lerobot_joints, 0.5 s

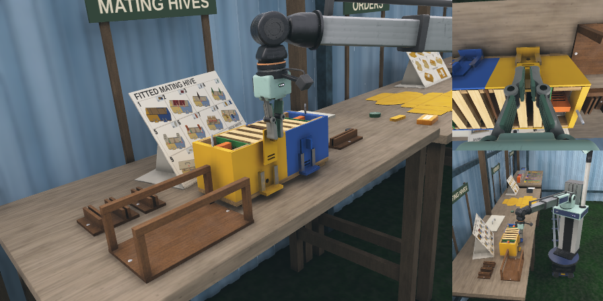R joints 3 97 212 212 0 -97 59, 927 -45 168, 0 0 -100, 88 48 0, 7. Torso joints 644. Camera 1206 748 408, -19 -93 -31, -97 23 -10
{"j1.pos": 2.9, "j2.pos": 97.3, "j3.pos": 212.1, "j4.pos": 212.1, "j5.pos": -0.2, "j6.pos": -97.1, "j7.pos": 58.6, "grip.pos": 7, "t1.pos": 643.7}

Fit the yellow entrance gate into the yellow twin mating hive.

{"j1.pos": 4.0, "j2.pos": 96.7, "j3.pos": 217.9, "j4.pos": 217.9, "j5.pos": 1.4, "j6.pos": -97.9, "j7.pos": 57.7, "grip.pos": 0, "t1.pos": 643.6}
